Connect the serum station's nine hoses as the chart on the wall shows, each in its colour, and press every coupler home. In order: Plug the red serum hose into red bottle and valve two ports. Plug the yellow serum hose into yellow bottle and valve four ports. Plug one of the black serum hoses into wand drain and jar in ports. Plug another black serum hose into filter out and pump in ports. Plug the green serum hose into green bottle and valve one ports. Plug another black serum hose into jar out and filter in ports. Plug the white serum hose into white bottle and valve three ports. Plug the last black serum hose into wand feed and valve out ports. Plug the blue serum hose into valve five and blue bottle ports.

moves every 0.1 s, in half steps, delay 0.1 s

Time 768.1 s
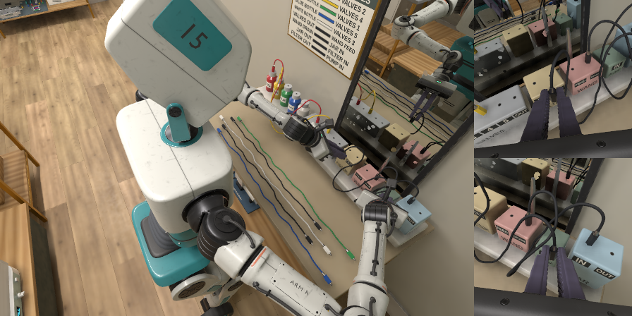C551 R624702374553562558576496435014e553649270 L595696417577562514515504401013e493656463

R541506544 L570506517e520496470
R535502538 L551504514
R525500524500500500500 L534500510500500500500
R513500512 L518498508
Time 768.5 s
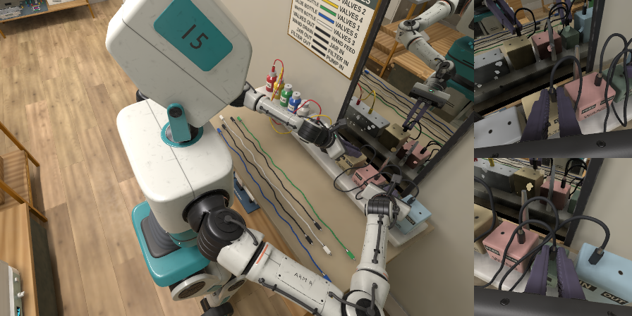C551 R632704383556558560573500432014e557653277 L611698420581557515518500402013e497657456

hold
R500500500
hold
hold
R499502498 L498504501
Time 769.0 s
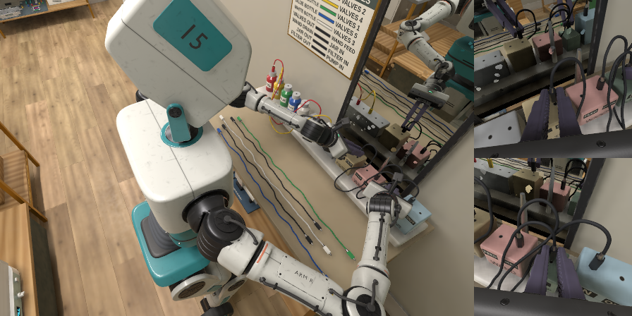C551 R633704384556557560573500432014e558653279 L613697421581557515518500402013e498657455

R497504499 L497506499
R497508499 L499510498
R500510500 L500512500
R502514499 L500514500
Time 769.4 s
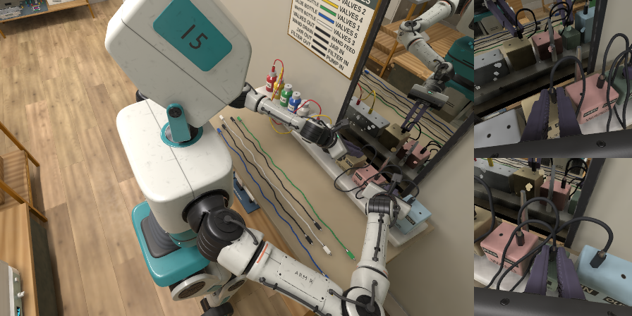C551 R633705384556557560573500432014e558654279 L613699421581557515518500402013e498658455

R500516500 L500514500
L500514500
hold
hold
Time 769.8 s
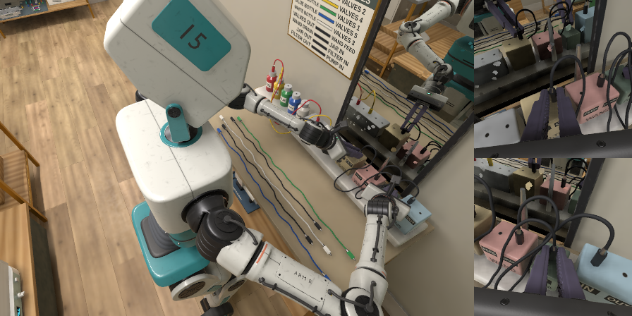C551 R633706384556557560573500432014e558655279 L613700420581556515518500402013e498659455

R500520500 L501520502
R500530500 L501530502
R500536500 L501536502
R501540502 L501540502
R501534502
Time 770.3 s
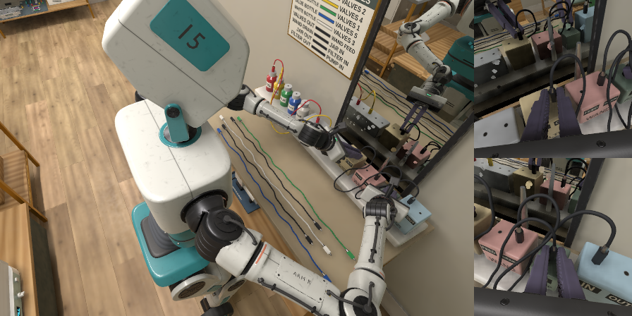C551 R633707384557555561573500432014e558656279 L613701420582555515518500402013e497660455

R500532500
R500524500 L501524502
R500512500 L501512502
R500506500 L501506502
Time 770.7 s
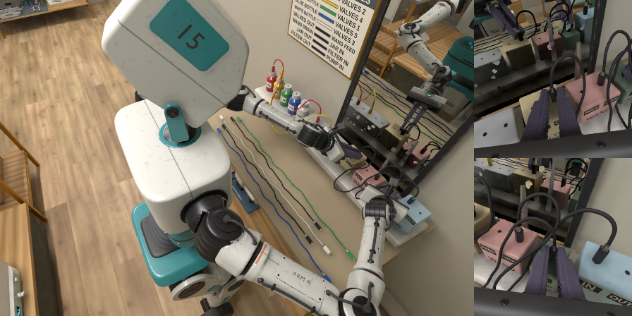C551 R633707384557555561573500432014e558656279 L613701420583554515518500402013e497661455

R500502500 L501502502
R500500500
hold
L498500501
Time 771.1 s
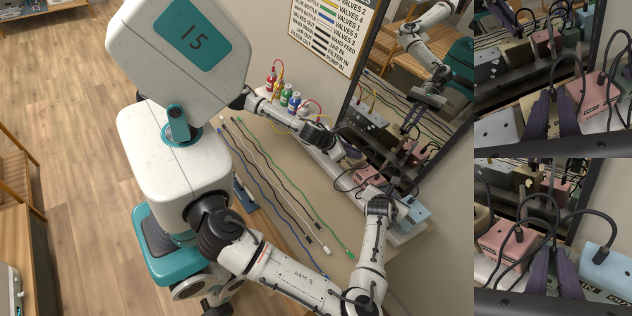C551 R633707384556557560573500432014e558655279 L613701421581557515518500402013e498660455

hold
hold
R500500500500500500515 L498500501500500500515
R500500500500500500510 L498500501500500500510
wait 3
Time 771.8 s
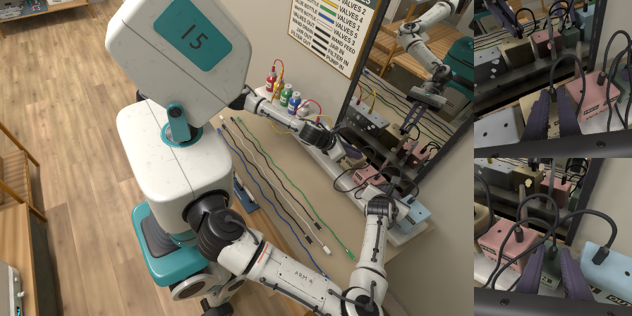C551 R633707384556557560573500432027e558655279 L613701421581557515518500402013e497660455

hold
L502500499
hold
R497500497 L497500499
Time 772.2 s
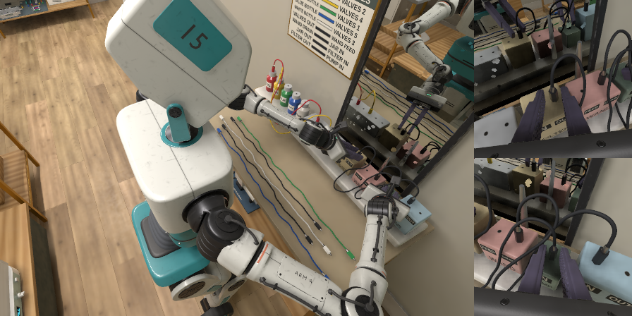C551 R633707384556557560573500432024e558655279 L613701421581557515518500402023e497660455

R485498484 L477498496
R470498469497498499500 L454496493501500502500e487496527
R465496462487494501500 L430494487506506510500e484486535
R466496464477488503500 L412494484511512521500e482474540
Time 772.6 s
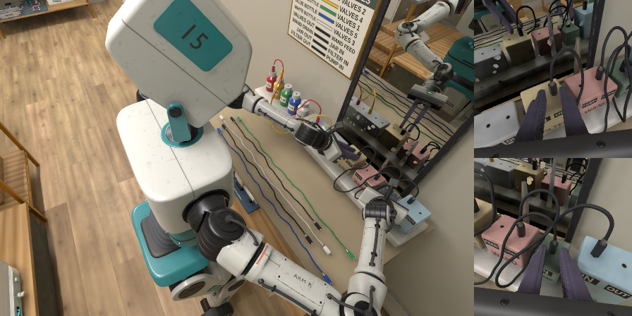C551 R630707380556558560574499432024e556655275 L608701420581557515518500402023e496660458

R470496469472482505500 L403494483513516527500e483468537
R470498469470480506500 L400494482514518529500e485468532
R470496469467480505500 L400494487515520531500e487468527
R470498469467482505500 L400494493515518531500e488466524
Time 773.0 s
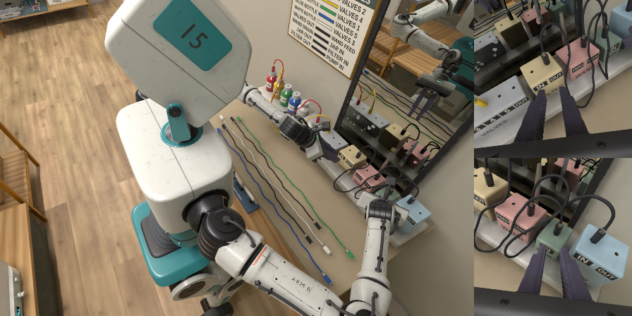C551 R623706373548570554581489442024e555648272 L587699416571569512506511401023e492654466

R471496471469482504500 L402496507515518531500e485466526
R470498469467480505500 L404500524515518531500e475468534
R470498469467480505500 L412504544513518532500
R471498471469482504500 L421508560513518532500
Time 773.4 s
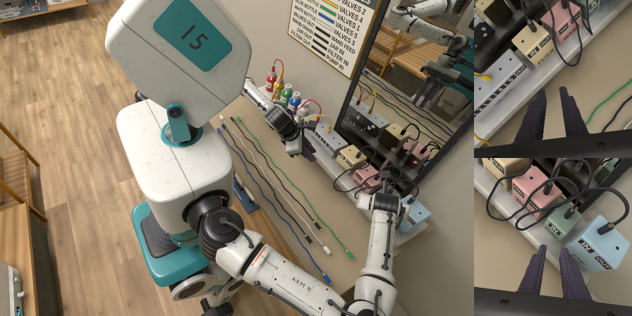C551 R616705366539582541589479459024e555645272 L566698417557582511489521403023e487647473

R471498471469482504500 L430510572515520531500
R471498471467482505500e510482515 L436510578515520531500
R473498470467482505500e511482517 L441510582515518531500
R473498470467482505497e511486517 L441510582515518531497
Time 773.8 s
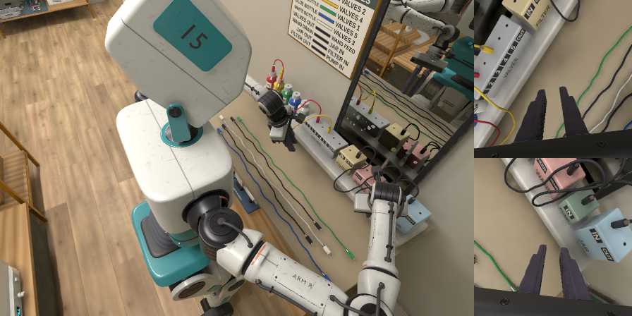C551 R610705359532591525594474478024e557641274 L550700432539591513469526408023e477643482

R470502469467482505500e511488517 L441512582515518531500
R471500471469482504500 L442512582514518529500
R471502471469482504500 L442510580514518529500
R471504471467482505500 L440510580514516529500
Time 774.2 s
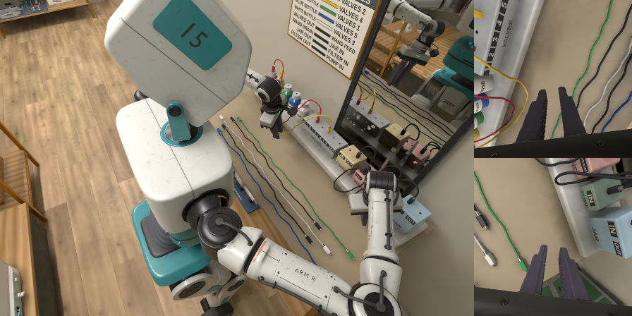C551 R604704353527596507596473497021e559639277 L537702450520596519451526417020e468640488

R474512472467482505500 L441512582516516528500
R477520475469482504500 L442512582516518528500
R481528480469482504500 L442510580514518529500
R484536483467482505500 L442510580514518529500
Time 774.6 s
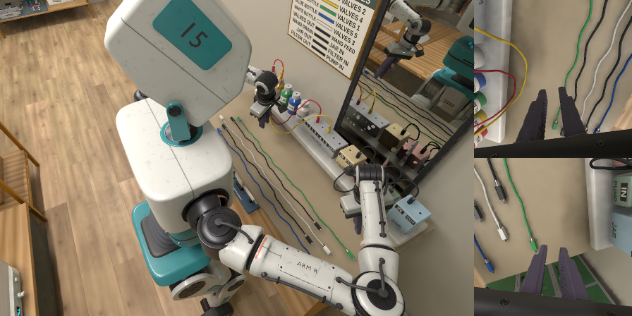C551 R598707346525596488596478517021e561638282 L524705467503596527435522427020e460639491

R486538486467482505500e512506525 L442516580516518528500e475492508
R487540488469482504500e516506545 L444524579516518528500
R487540490469482504500 L448538573514518529500
R490538491468482502500 L452552567514518529500
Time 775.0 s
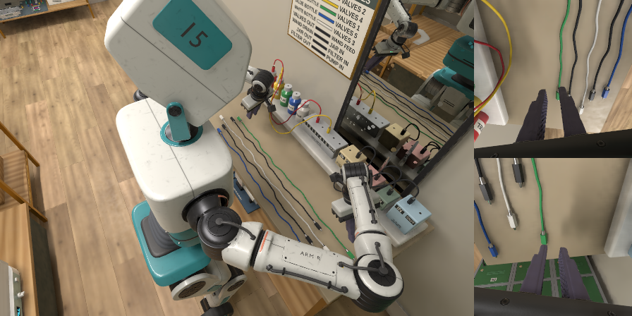C551 R594715343525592469593487535021e565639292 L511709485487592538422514439020e454638494

R492534490473484502500 L464556549512516525500
R492528490479488502500 L476554531510512520500e515518494
R495520493486490502500 L488544518508510514500e517512495
R497514497490494502500 L493532509506508509500
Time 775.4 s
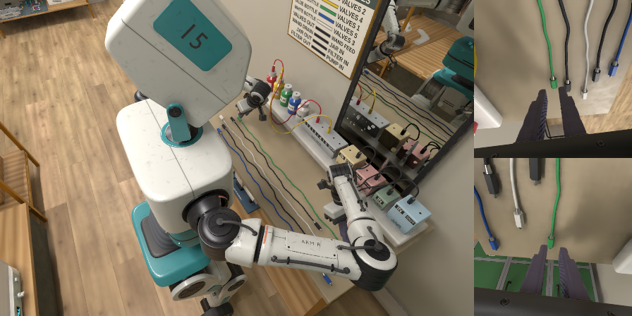C551 R592723341528584454588497547021e567642301 L503720496475584548414503449020e454643493

R497506499494496502500 L497516503
R500498500
hold
hold
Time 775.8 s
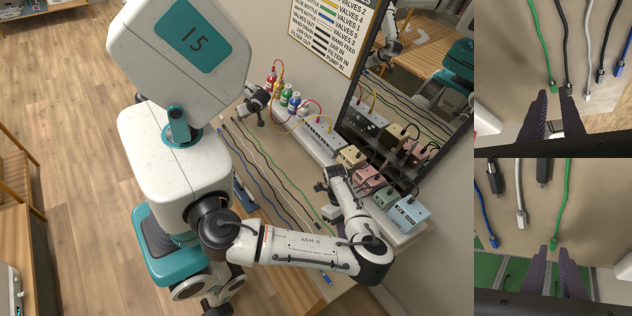C551 R592724341529582450586500550021e567644303 L502724497473582551412500453020e456644493

R505516491500502500500 L495514509501494502500
R509528485 L489528515501490502500
R508532484 L490532517
R507528486 L493526516
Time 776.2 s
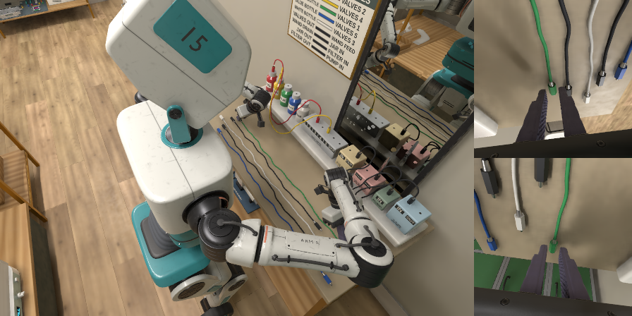C551 R593727339528582450587500550021e567646303 L501728499470582550414500449020e456646493

R505522491 L495520509
R501516497 L497514503
hold
R500504500 L501504502
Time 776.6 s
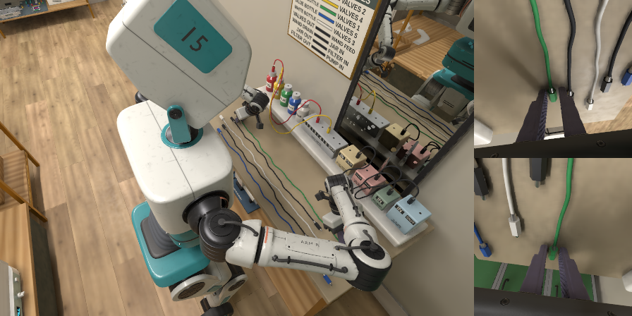C551 R594732337528582450587500550020e567648302 L499732501470582550414500449020e455648493

R500504500500500500500
R500504500500500500480 L501504502500500500480
hold
hold
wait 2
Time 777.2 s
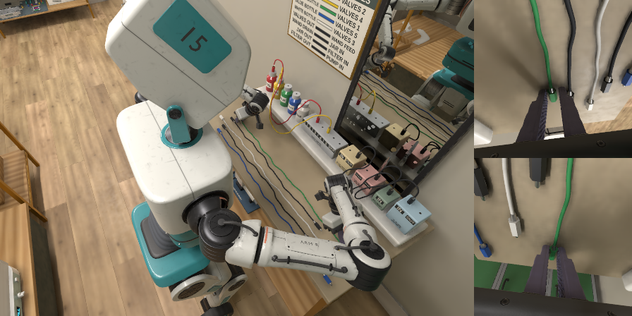C551 R594732337529582450587500550014e567648302 L500732501471582550414500449014e455648493

hold
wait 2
R498482505 L504480500
R496454512502502499500 L511458500499498498500
R490424523512508497500 L514446498495492489500
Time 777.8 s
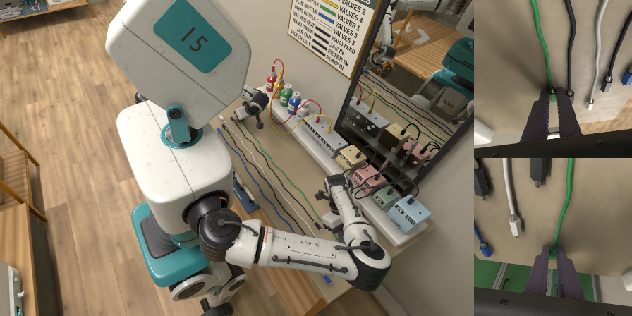C551 R594731337529582450587500550014e567647302 L500731501470582550414500449013e455647493

R486410536523514497500 L515448500490488480500
R481414553527518498500 L519450503488484475500
R474426569529520497500e501466508 L519454505486482471500e478490505
R468448586530520494500e503474524 L522458506486482471500e457476511
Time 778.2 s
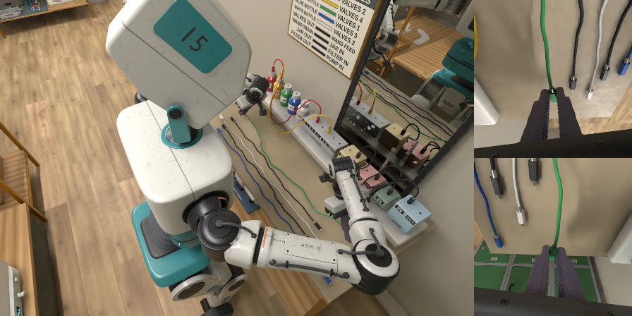C551 R591713345526588460591491541014e566640298 L503719501478588542419508442013e449642495

R464466597530520494500 L521458509486482471500e454476508
R463482599531518496500 L523458510486482471500
R463488599533518495500 L524462512486482471500
R463490599533520495500 L527462513488482470500
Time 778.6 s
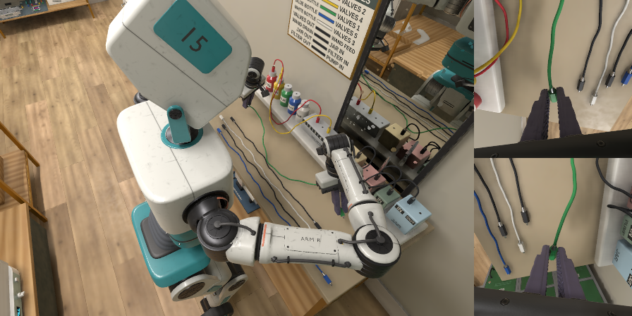C551 R583704365525594477595480524014e567637306 L508710503493595531431517430013e440639496

R461490600533520495500 L527464513488482470500
R460490598533518495500e501504540 L528468515486482471500
R462490597533518495500e499500541 L528470517486482471500
R462490597533520495500 L530470516488482470500
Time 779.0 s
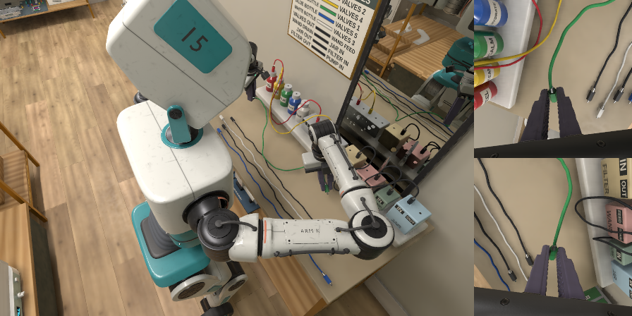C551 R574702387527596496596473504014e568638315 L514702506510597521446524419013e432638497

R462490597533520495500 L530472516488482470500
R461490596533518495500 L531472518486482471500
R461492596533518495500 L531476518486482471500
R461490596533520495500 L531478518488482470500
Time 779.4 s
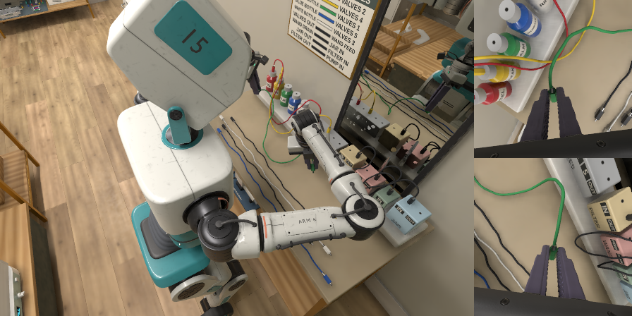C551 R566700408531594515594472482014e567640326 L521696510529594515464525410013e426639497

R459490596532520494500 L532478520488482470500
R458490595532520494500e481510564 L533478517486484471500e487504501
R461492596533518495500e475510566 L533482517486482471500e481498495
R468494597535518495500e475516560 L531484518488482470500
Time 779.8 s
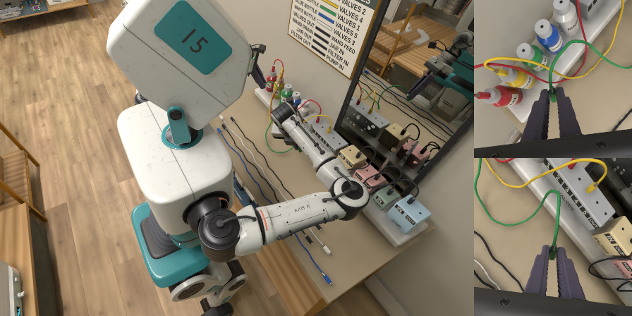C551 R557698429538587531589475462014e563643340 L528691514547587511481522404013e422640496

R480496599535518495500 L533488517488482470500
R501500599532520494500 L535494516488482470500
R526506595532520494500 L536496514488482470500
R549512584535518495500 L533504512488482470500
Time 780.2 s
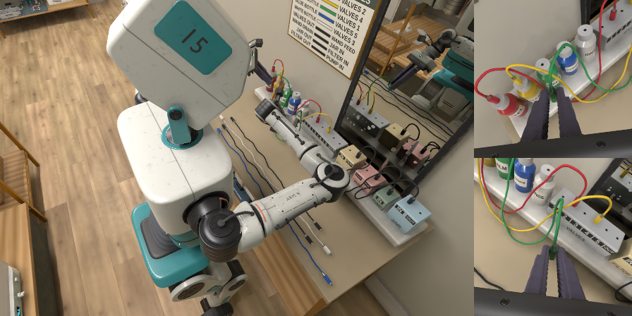C551 R552697448546578544582482446014e556647354 L534688517562578511497516401013e418641496

R569514574535518495500e482532518 L535508512486482471500
R580514569532518494500e480526519 L539510510487484473500
R580514565527516493500e476522525 L543512511490486476500
R571510558517510495500 L552510511494492485500
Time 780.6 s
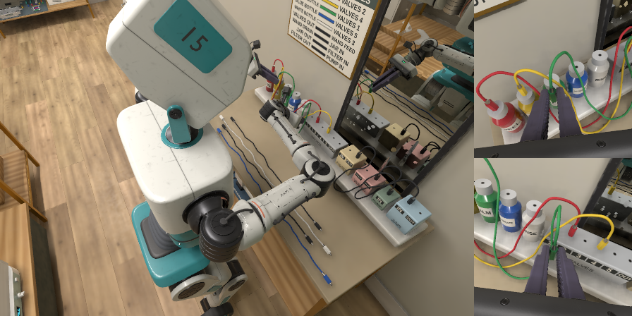C551 R566700468557562554571496430014e551653361 L543689520577562514515503401013e417643496

R558506548 L558506511
R544504534 L551502509
R531502522 L535502507
R517500510 L517500504
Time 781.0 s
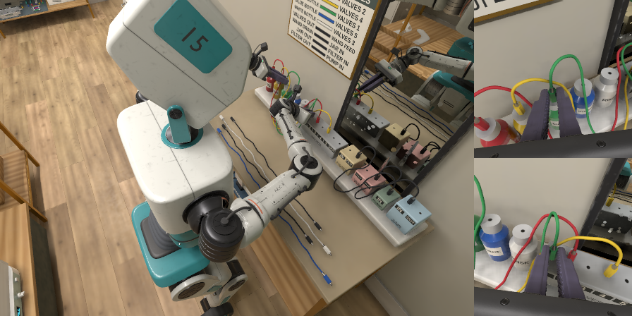C551 R578701479561557555568500426014e545656367 L554691522580558514518499402013e427646497

R508498503
L500500500
R502500499500500500500
hold
R503502501 L500502500
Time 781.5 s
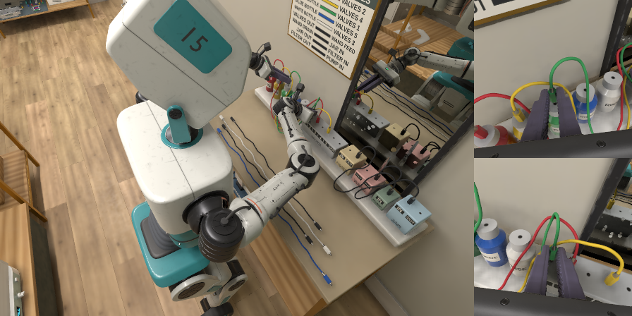C551 R580701480560557556568500427014e544655368 L557691523581557515518500402013e429646497

R501504502 L497504499
R500508500 L497508499
R500512500 L500512500
R500514500 L502514499
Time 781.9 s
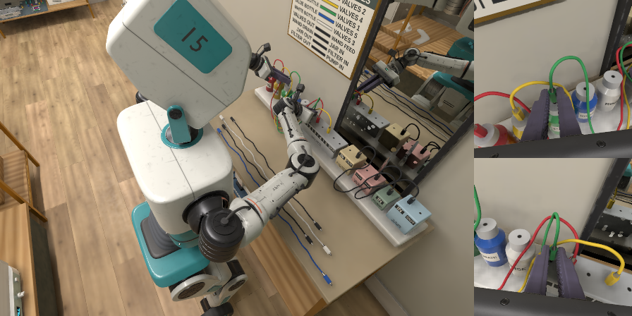C551 R580702481560557556568500426014e543656368 L556692523581557515518500402013e429646497

R502516499 L500516500
hold
hold
hold
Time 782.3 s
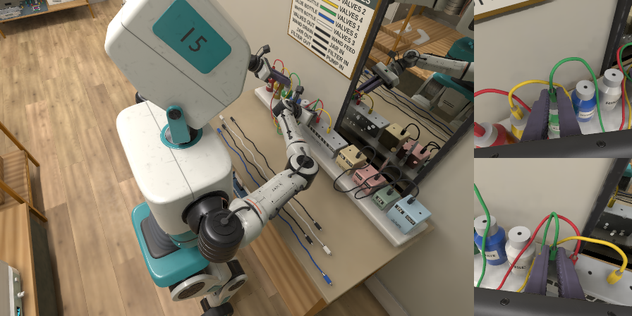C551 R580703481561556556568500427014e543657368 L556693523581556515518500402013e429647497

R503520501 L500520500
R503530501 L500530500
R503536501 L500536500
R503540501 L502540499
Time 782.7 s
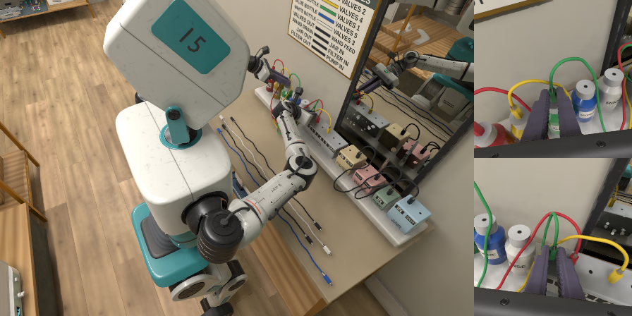C551 R580704480561555556568500427014e543658368 L556694523582555516518500402013e429648496

L502536499
L500532500
R503524501 L500522500e507494501
R503514501 L500512500
